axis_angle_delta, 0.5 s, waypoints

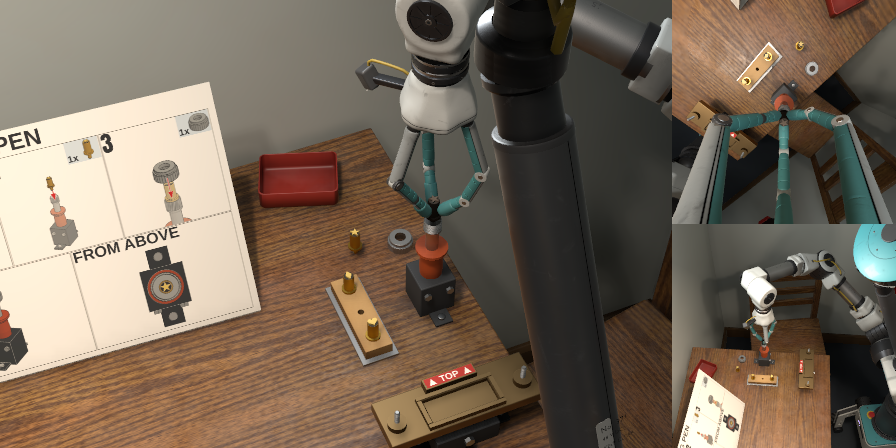R 645 -177 177, 0 0 -100, 10 -100 0, 9, tips 0 -11 199, 10 5 199, -9 5 199. Base. Camera -86 353 1134, 59 -32 -74, -51 -86 -4

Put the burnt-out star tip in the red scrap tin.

position: 3.8 0.7 2.1; rotation: 0.13 -0.99 0.01 3.5; gripper: 0.0; thumb: 0.0 0.9 -0.3; index: -1.4 -0.8 -0.5; middle: 1.3 -0.7 -0.6
base: 0.0 0.0 0.0
